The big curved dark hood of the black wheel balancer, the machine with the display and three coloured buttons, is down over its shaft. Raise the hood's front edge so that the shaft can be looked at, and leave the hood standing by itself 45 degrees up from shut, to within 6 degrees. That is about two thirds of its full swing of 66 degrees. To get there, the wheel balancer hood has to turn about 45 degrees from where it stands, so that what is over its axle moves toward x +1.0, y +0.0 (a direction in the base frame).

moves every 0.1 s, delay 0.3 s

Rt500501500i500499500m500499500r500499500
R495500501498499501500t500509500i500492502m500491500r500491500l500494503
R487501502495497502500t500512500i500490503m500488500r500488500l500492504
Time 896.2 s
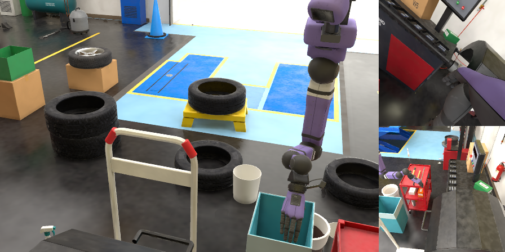C528 R601746522500600500467500406093t515490622i521603619m504605623r487605619l472601598e638719617

R476502503490496504500t500511500m500488500r500489500l500492504
R468502503487495506500t500511500i500492502m500488500r500490500l501494503
R465502505485494508500t500511500i500490501m500488500r500489500l501494503
R463501504484494509500t500510500i500488501m500489500r500489500l501491503
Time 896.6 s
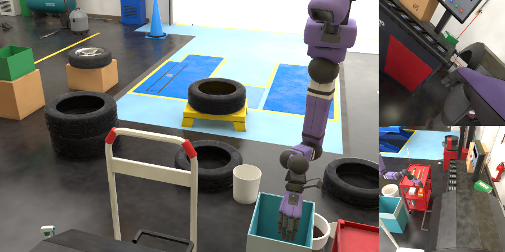C528 R596747522498600493470493405078t515501622i521594622m504594623r488594620l472594602e639719618

R464502505484495509500t500507500i500494500m500495500r500497500l500491503
R465502504484495509500t500505500i500495500m500497500r500496500l500496501
R466502505484496510500i500496500m500497499l500497501
R467503505484496510500t500497500i500498500m500499500
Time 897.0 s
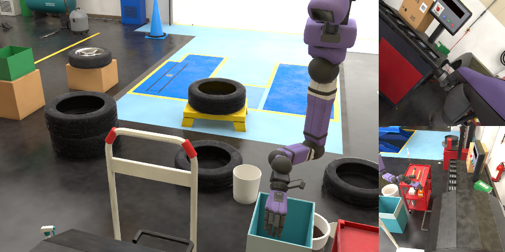C528 R582747523488595472480470407055t515512622i521583623m504581623r488583620l472585606e642719619

R468503506485496510500t500500499
R468503505485496510500t501509498i500494500m500497500
R468502506484497510500t500502500i499500500m500501500
R470503507484497509500t500506500i500496500m500498500
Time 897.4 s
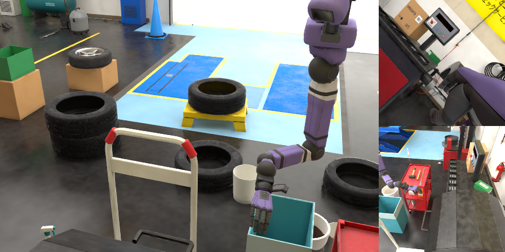C528 R568748524478585451491449415052t515513622i521580623m504580623r488581620l472582606e640719617

R471501507485498509500t499496501i500503500m500502500
R474500506487498508500m500501500
R480500504490499506500
R485500503493499505500t500498500
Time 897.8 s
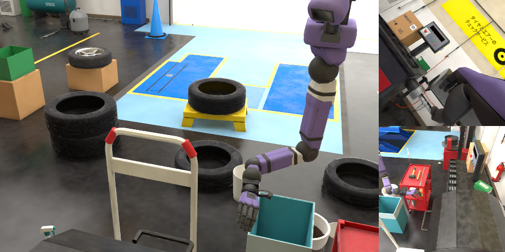C528 R555748526470568434502431428044t515519622i521577623m504579623r488580620l472582606e631719614

R492500501496499503500
R496500501498500501500
hold
hold
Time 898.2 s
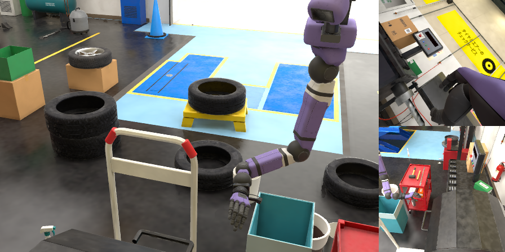C528 R549748527466558426509424436050t515515622i521580623m504580623r488580620l472582606e623718613

hold
B501500499
B508500490
B521500476
B536501459
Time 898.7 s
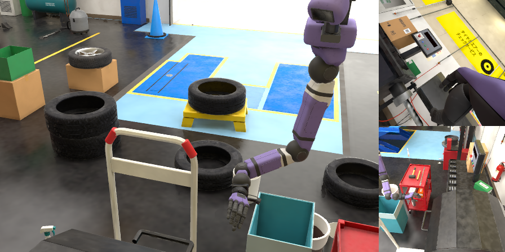C528 R549747527466558426509423436050t515515622i521580623m504580623r488580620l472582606e623718613

B549502444
B558504433
B564507426
B565510424
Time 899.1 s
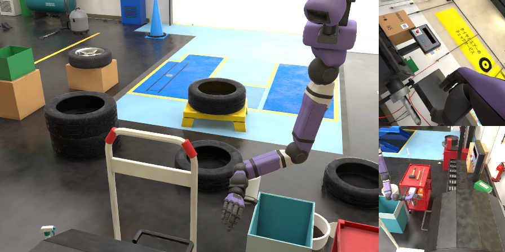C528 R539747525460558429504423436050t515515622i521580623m504580623r488580620l472582606e619718603

B563513427
B555515434
B545515445
B532512459
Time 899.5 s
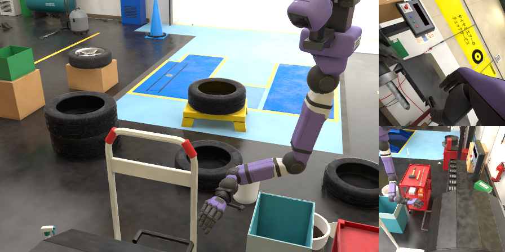C528 R516747522447558438491423437050t515515622i521580623m504580623r488580620l472582606e610718581

B518507476
hold
hold
hold
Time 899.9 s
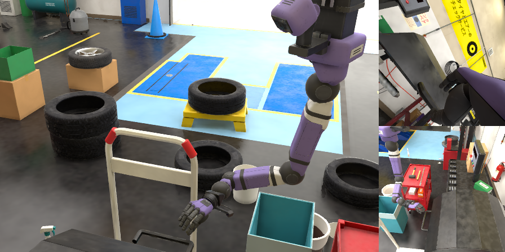C528 R503747521438558446482423439050t515515622i521580623m504580623r488580620l472582606e606718569

hold
hold
R493507496500501500500t500504500i500497500m500497500r500497500l500497501
R486515492500502500500t500505500i500495500m500495500r500495500l500495501
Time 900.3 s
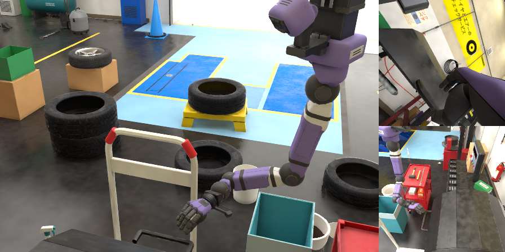C528 R503748522438558447481423439050t515515622i521580623m504580623r488580620l472582606e606718569

R482518488m500495500r500495500
R484516488500501500500i500495500m500495500r500494500l500495501
R487512490500501500500i500495500m500495500r500494500l500495501
R490508493t500503500i500495500m500495500r500494500l500494500
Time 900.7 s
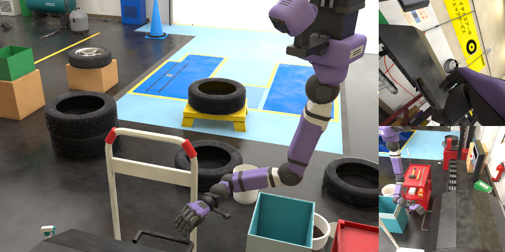C528 R499751520437558448480423439043t515519622i521576623m504577623r488577620l472578607e602717569

R494506495t500504500i500495500m500495500r500494500
R496504497t500505500i500495500m500495500r500494500l500496500
R498502498t500505500i500495500m500495500r500494500l500493500
Rt500505500i500495500m500495500r500494500
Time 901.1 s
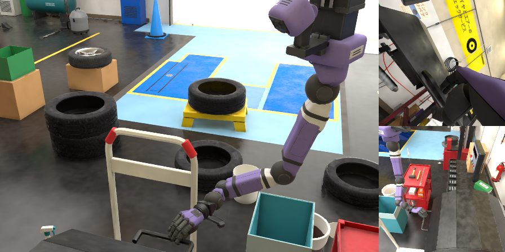C528 R494756516437558448480423439035t515521622i521570623m504571623r488570620l472572608e596716569

Rt500505500i500494499m500495500r500499499l500494500
Rt500505500i500494499m500495500l500495500
Rt500505500i500498500m500495500r500500499
Rt500505500i500502501m500500499l500496500
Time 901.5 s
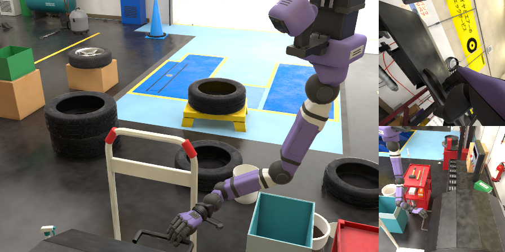C528 R494756515437558448480423439023t515527622i521564623m504565623r488564620l472565608e595716569

Rt500505499m500501499r500501500l500496500
Rt500505500l500496500
Rt500505500l501495499
Rl501496499
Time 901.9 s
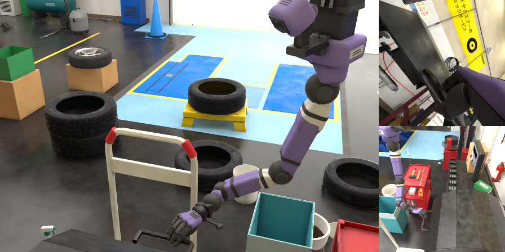C528 R494756515437558448480423439016t515532622i521564623m504563623r487565619l472560608e595716569

Rt500504500m500500501
R500498500t500505500
R500495499t500505498i500495499m500498499l500506501
R499489498t502516492i499489497m500495497r500498500
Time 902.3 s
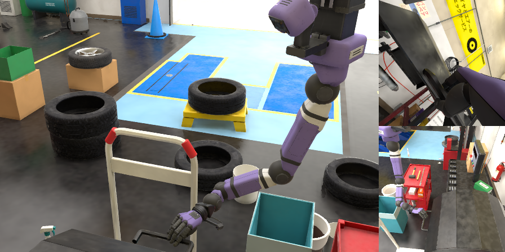C528 R494757515437558448480423439012t515537622i521565623m504564623r487566619l473554607e595716569

R498481496t503527485i499483496m500492497r500497499
R497470493t504536480i499484495m500492497r500496499
R496456490r500496499
R497439488t504541479r500498500
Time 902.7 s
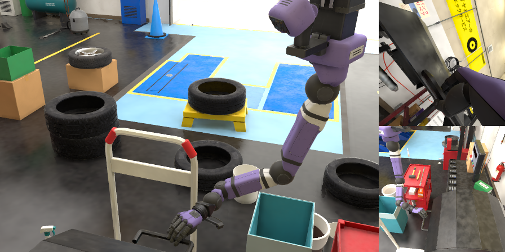C528 R494754515437559449479424439012t517531624i520556621m504560621r487564619l473560608e597717568

R496432484r500499500
R494430482r500499500
R494432480r500498500
R493431478
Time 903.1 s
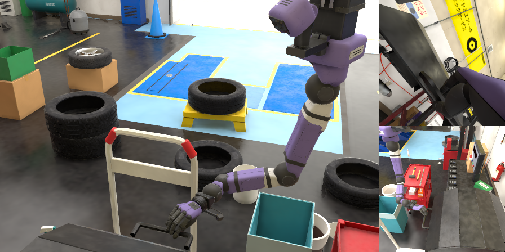C528 R492737511437559449479424439010t516530624i520554621m504557620r487561618l473560608e601717567

R493431476
R492432474r500498500
R492434473
R491435471
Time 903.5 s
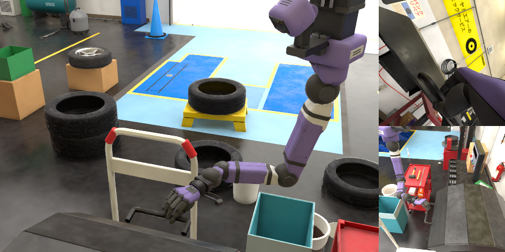C528 R490715503438559449478424438010t516531624i520554621m504557621r488559618l473560608e598717565

R490435469t505540479r500498500
R490435468
R490436466
R489438465r501498499
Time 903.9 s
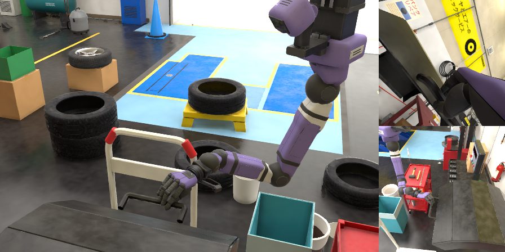C528 R486693494438559449478424438010t515531624i520554621m504558621r488558618l473560608e588714561

R489438464
R489439463
R488440461
R488441460
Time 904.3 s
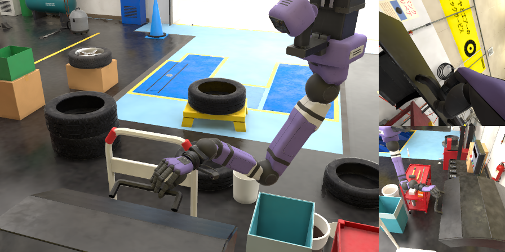C528 R482673482437559449478424438009t515532623i520554621m504558621r488557618l473560608e574707554

R488443459
R488444458
R488445457t505538480
R487446456
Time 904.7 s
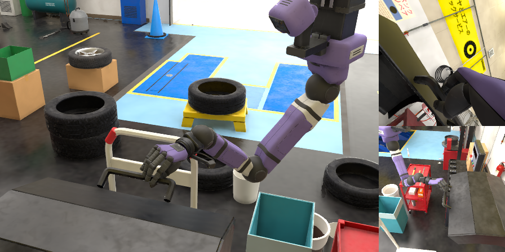C528 R477654468437559449479424438008t515533623i520554621m504558621r488558618l473560608e561695544

R487447455
R487448454
R487449453
R486450452
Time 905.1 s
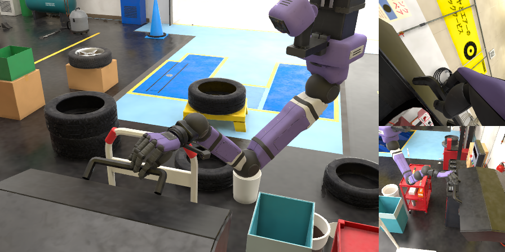C528 R472636452437559449479424438007t515533623i520554621m504557621r488558618l473560608e552681532

R486452451
R487455453
R489460458t505536481
R491466465
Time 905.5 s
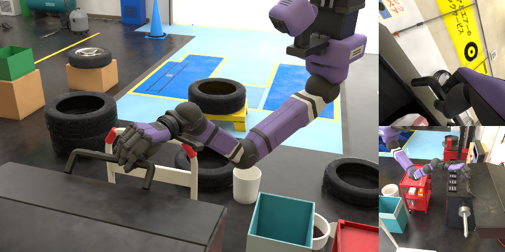C528 R466621434437559449479424438006t515534623i520554621m504557620r488558618l473560608e547663519

R494472472
R496478481
R499484489
hold
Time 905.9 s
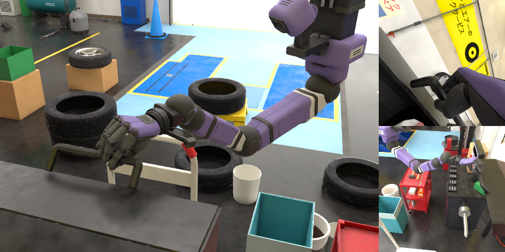C528 R461611421437559449479424438006t515534622i520554621m504557620r488558619l473560608e547646511

hold
R502489497t504529486i500492497m500499499
R502493497t501512496i500497499m500499500r500499500
Rt500499500i500501500m500501500r500501500l500501500
R503492498t500499500i500502501m500502500r500502500l500502500
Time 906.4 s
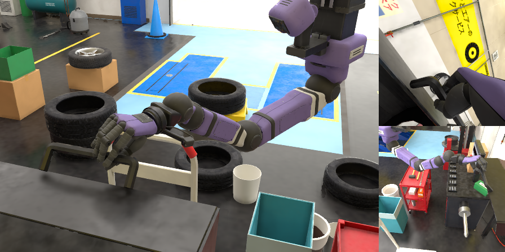C528 R460609419437559449479424438006t515534622i520553621m504557620r488558619l473560608e547643510

R503492500t501499499i500504501m500504500r500504500l500504500
R504493502t501501498i500505501m500505500r500505500l500505500
R506492505t501496498i500513502m500513502r500512501l500512500
R510490507t500488497i500517501m500521502r500519501l500515499
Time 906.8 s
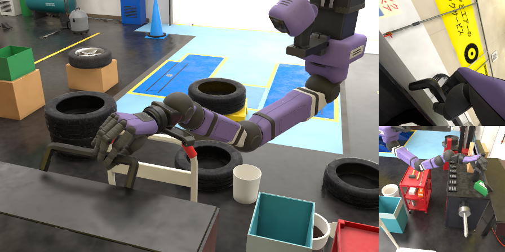C528 R461608419437558448480423439016t515526624i520556621m504559620r488560619l473562608e547644510

R515485512t499482497i501523501m500519502l499516498
R520481517t499484497i501518500m500515501r500513500l500512498
R525478522t500494500m500507500r499508500l500509498
R528476524t500502501
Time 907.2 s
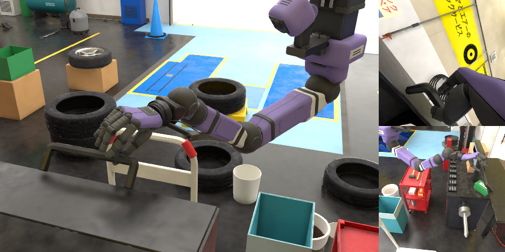C528 R465603421437557448480423439047t515514621i520573624m504578623r488577620l472577607e547646510

R525478521t500505501
R518483516t500503501i500501500r500501500
R510491508
hold
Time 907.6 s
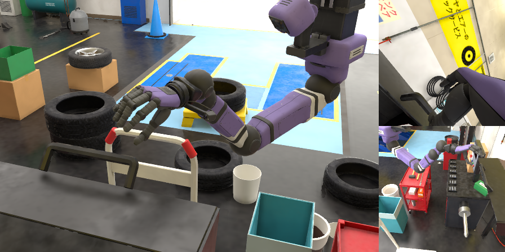C528 R476594430436557448480423439061t515509622i521584623m504585623r487585620l472586605e547648512

hold
hold
hold
hold
hold
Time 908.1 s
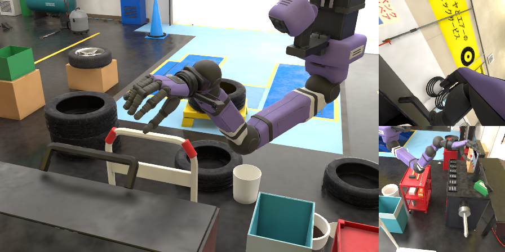C528 R478592432437558448480423439060t515510622i521585623m504585623r487585620l472586605e546647513

R500499500500501500500
hold
hold
hold
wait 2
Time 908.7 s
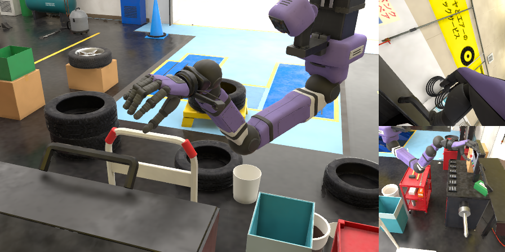C528 R478592432436558449479423439060t515510622i521585623m504585623r487585620l472586605e546647512

hold
hold
hold
hold
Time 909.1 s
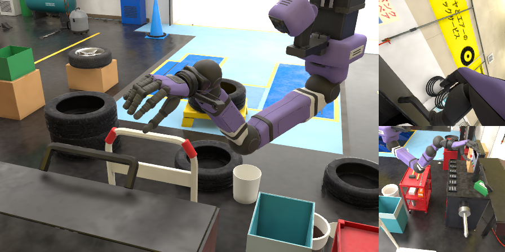C528 R478592432436558449479423439060t515510622i521585623m504585623r487585620l472586605e546648512

hold
hold
hold
hold
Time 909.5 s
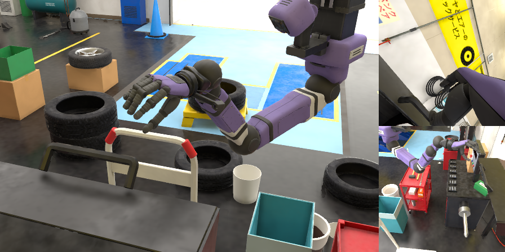C528 R478592432436558449479423439060t515510622i521585623m504585623r487585620l472586605e546648512

done
